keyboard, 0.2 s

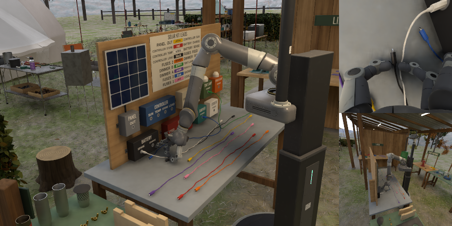R -34 840 1606, -42 90 -11, -45 -10 89, 16, tips 0 -22 157, 30 122 159, 0 17 158, -30 123 159. Base. Camera 851, -1 33 94, 100 4 0

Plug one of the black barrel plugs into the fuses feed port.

> f4 x6 thumb 0 3 -1 index 0 -1 2 middle 0 -6 -2 ring 0 -2 1
